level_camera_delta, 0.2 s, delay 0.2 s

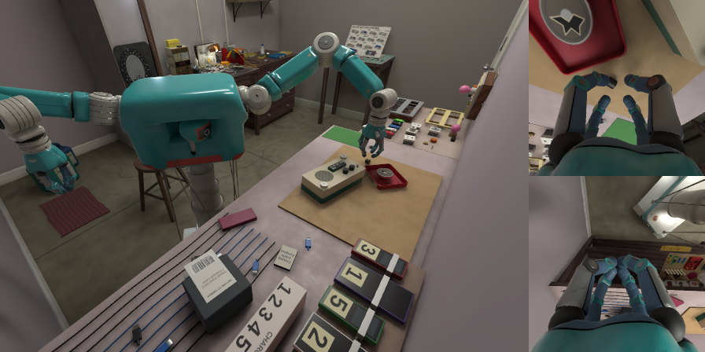R -561 421 520, 1 100 0, 99 -1 16, 5, tips 0 -9 124, 9 0 124, 0 9 123, -9 0 123. L 404 527 840, -1 100 0, -83 0 -56, 33, tips 0 23 123, 23 0 123, 0 -23 123, -23 0 123. Base. Camera 598, -1 60 80, 100 2 0

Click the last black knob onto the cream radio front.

R500500500500500500499t500500500i500500500m500500499r500500500 L513512515501488499500t500500500i500500500m500500500r501500500 B500500500
